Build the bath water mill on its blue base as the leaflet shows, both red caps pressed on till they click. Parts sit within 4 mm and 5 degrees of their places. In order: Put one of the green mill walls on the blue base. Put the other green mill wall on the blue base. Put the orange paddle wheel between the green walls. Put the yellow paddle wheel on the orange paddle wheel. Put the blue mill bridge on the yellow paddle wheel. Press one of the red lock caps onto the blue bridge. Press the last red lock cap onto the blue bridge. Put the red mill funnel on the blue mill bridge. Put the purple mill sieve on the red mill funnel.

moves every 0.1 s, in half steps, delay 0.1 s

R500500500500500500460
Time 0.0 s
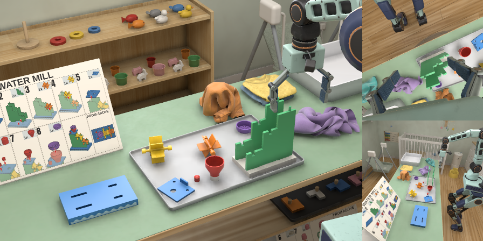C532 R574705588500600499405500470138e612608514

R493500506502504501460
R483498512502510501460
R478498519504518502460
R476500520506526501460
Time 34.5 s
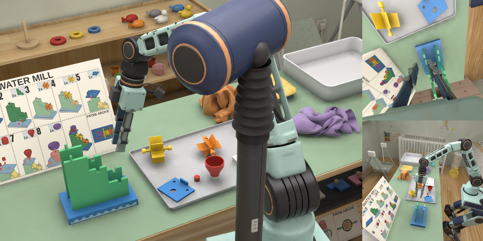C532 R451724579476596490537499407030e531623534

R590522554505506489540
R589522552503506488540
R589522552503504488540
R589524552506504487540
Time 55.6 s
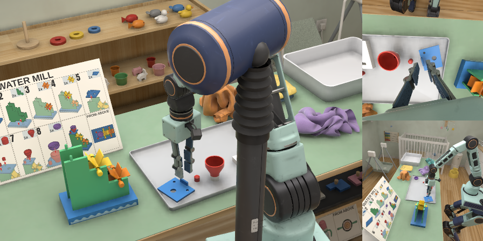C532 R493748576500600500429500430024e531617524

hold
R500500500
R500512500
R499532502498500499500
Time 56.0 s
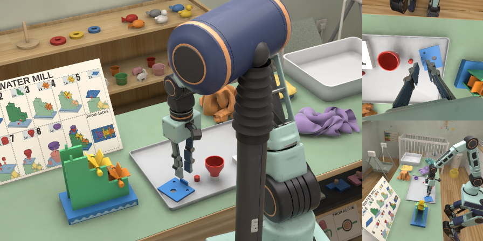C532 R493748576500600500429500430024e531617524

R498542504
R498536504
R500522500
R500510500
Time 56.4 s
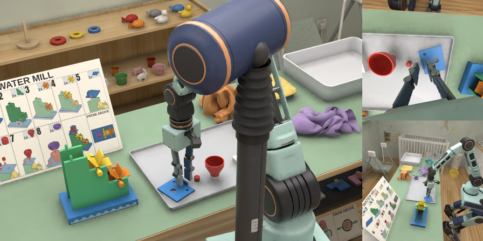C532 R493756576501600499429500430024e529620529

R500502500
hold
hold
R500500500500502500476
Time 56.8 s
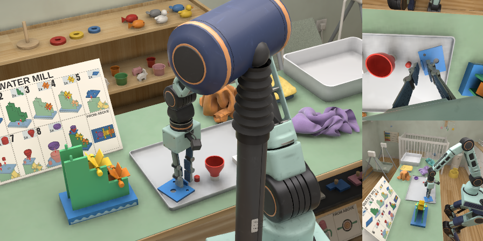C532 R493756576501600500429500430024e528620529

hold
hold
hold
hold
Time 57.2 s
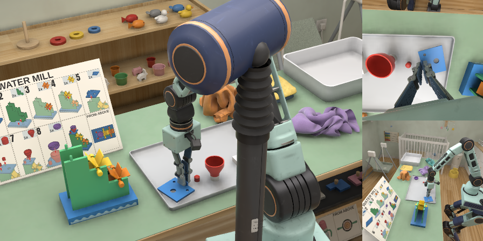C532 R493756576501600500428500431005e528620529

hold
hold
hold
R500490500
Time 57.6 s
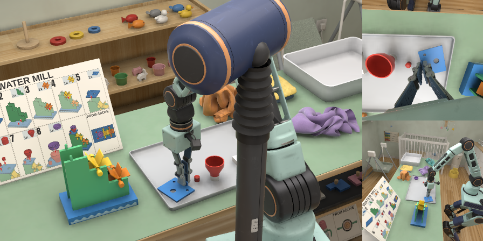C532 R493756576501600499428500431005e528620529

R500474500
R500460500
R500452500
R500462500
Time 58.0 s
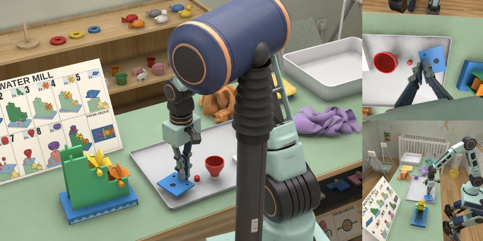C532 R493750576500600500428500431005e530618526

R500482500
hold
hold
R498484499500492500500
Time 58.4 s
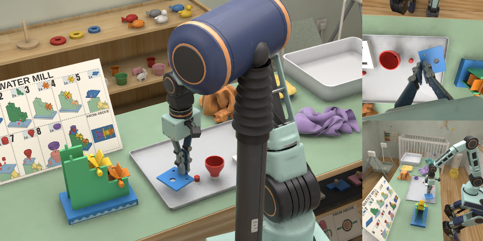C532 R493746576501600499428500431005e531617524

R496466498500482500500
R495458498500474500500
R490458498500466500500
R484458497500464500500
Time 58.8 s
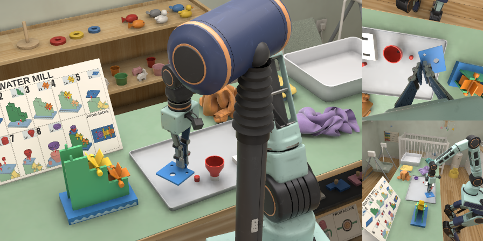C532 R492738576500600500443500418005e534614520

R481460493500462500500
R477464492500462500500
R473466492500464500500
R471468491500464500500
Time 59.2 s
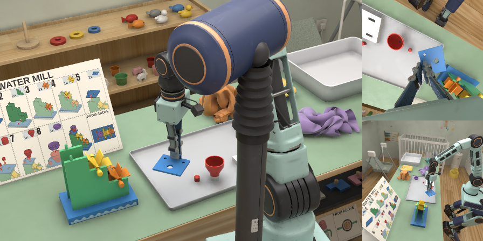C532 R487730574500600500465500406005e535613517

R469470490500462500500
R467472489500462500500
R463476490500464500500
R463478490500464500500
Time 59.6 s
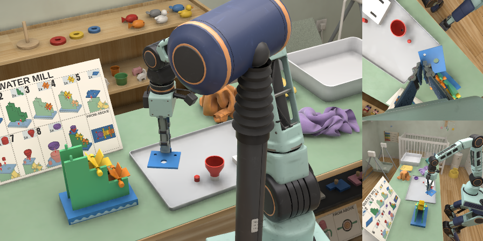C532 R479723572500600500496500400005e535613516

R463480490500464500500
R463480490500464500500
R459482488500462500500
R459484488500462500500
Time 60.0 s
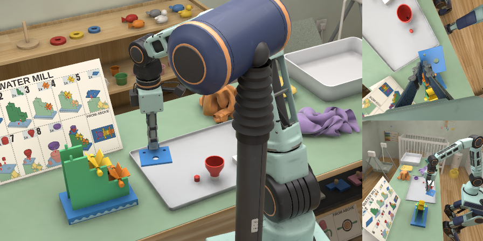C532 R472719570500600500521500402005e533613517

R462486487500464500500
R461486489500464500500
R457486487499464502500
R459486488499464502500
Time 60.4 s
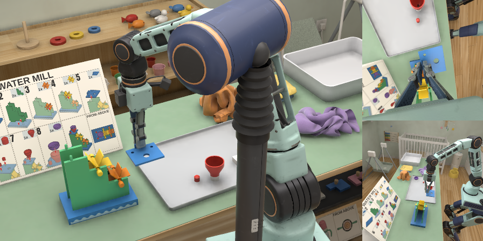C532 R463716567500600500548500412005e531615519

R459486488500462500500
R459488488500462500500
R457486487502464501500
R461486489502464501500
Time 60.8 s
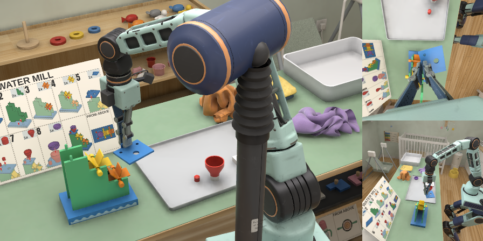C532 R453713564500600500573500432005e526617522

R460486486500464500500
R459488488500464500500
R459486488499464502500
R459486488499462502500
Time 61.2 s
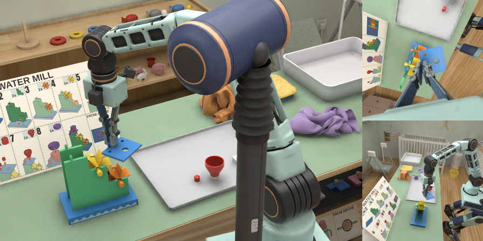C532 R444710562499600500589501455005e522620525

R459486488500462500500
R459488488500464500500
R459486488500464500500
R459486488500464500500
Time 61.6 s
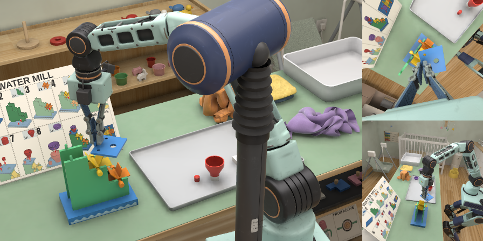C532 R436707559499600499598501479005e518623527

R459486488502464501500
R460486486501464503500
R459486488499462502500
R457488487500462500500
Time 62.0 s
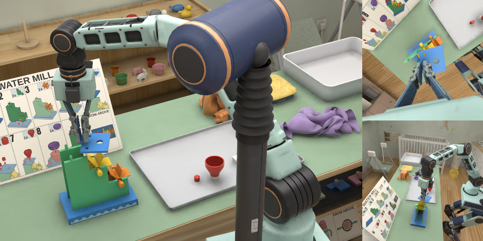C532 R427704556499600499600501507005e512627529

R459492488500464500500
R460496486500466500500
R461500489500468500500
R473510492500480500500
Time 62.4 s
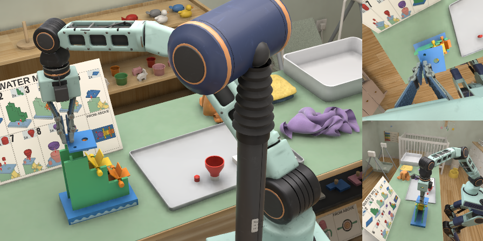C532 R418702554499600499594501535005e504633531

R486518496
R496512500
hold
R500500500
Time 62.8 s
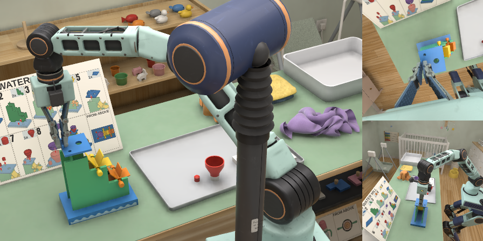C532 R415705553499600499592501540005e501636531

hold
R500502500
R500506500
R502510501498498499500
R502510501
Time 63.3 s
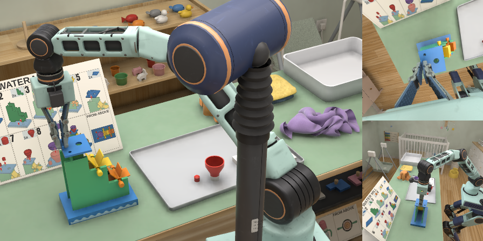C532 R415706553500600498591501540005e501637532

R500508500
R498506499
R500508500
R500512500
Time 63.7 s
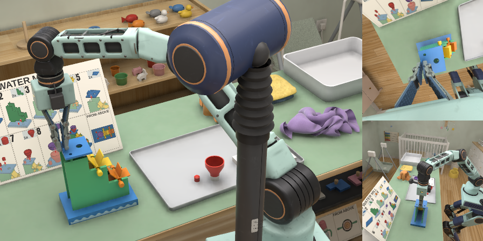C532 R415708553500600498591501541005e501637532

R500514500
R500514500
R502512501
hold
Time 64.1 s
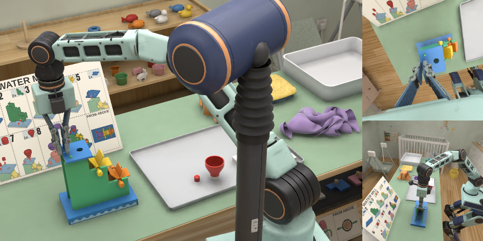C532 R415711553500600498591501541005e501637533

R500502500
hold
hold
R500502500500500500518
hold
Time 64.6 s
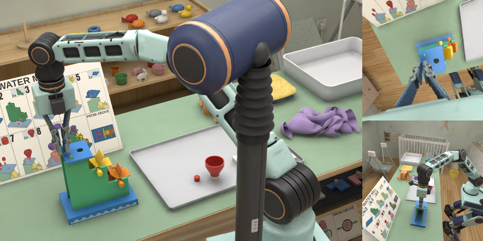C532 R415711553500600498591501541005e501637533

hold
hold
R500496500
R500480500
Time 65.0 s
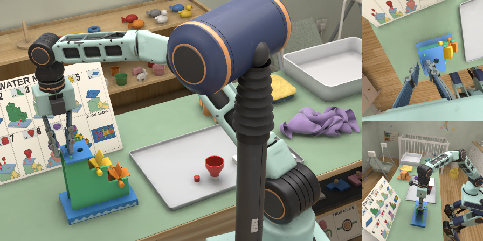C532 R415711553500600498591501541024e501637533

R502460501500502500500
R514450504500510500500
R531454510500518500500
R555472519500526500500
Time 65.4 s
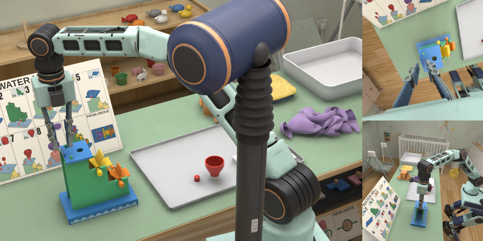C532 R416704553500600498593501538024e501635531

R572494524500530500500
R582512527500534500500
R588524529501538498509
R588530529499538497500
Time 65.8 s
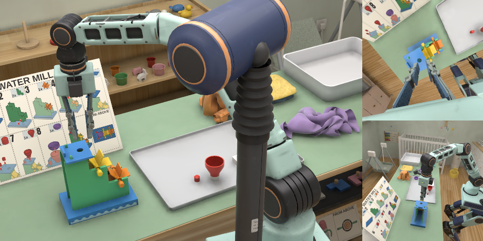C532 R431702558499600499599501516024e515626530

R588532529498538499500
R588532529500538500500
R588532529501538498500
R590532530501538498500
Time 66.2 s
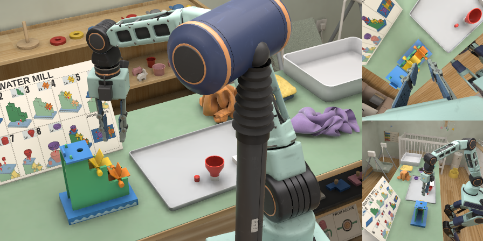C532 R453709565499600499598501483033e530617524

R588532529500536500500
R588532529500538500500
R588532529499538497500
R588534529499538497500
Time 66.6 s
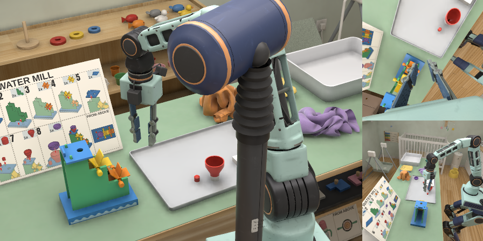C532 R470716571498600500591501458033e536614521

R584538528501538498500
R581546526501538498500
R576554526501536498500
R566562524500536500500
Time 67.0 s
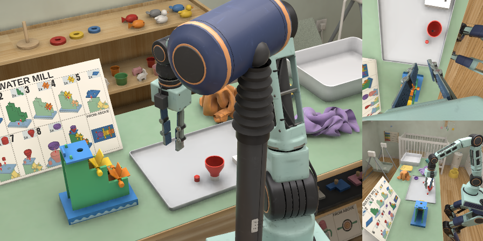C532 R491726578500600500572500431033e542613520

R553566518500534500500
R539568511501532498500
R524566509501528498500
R511552505501518498500
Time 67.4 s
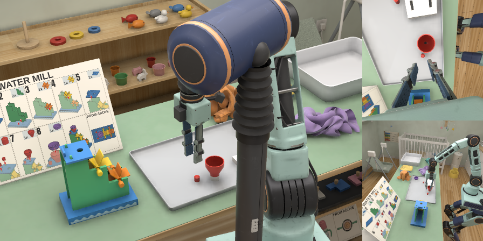C532 R501739581500600499555500416033e542615524

R504536502500510500500
R500518500
hold
hold
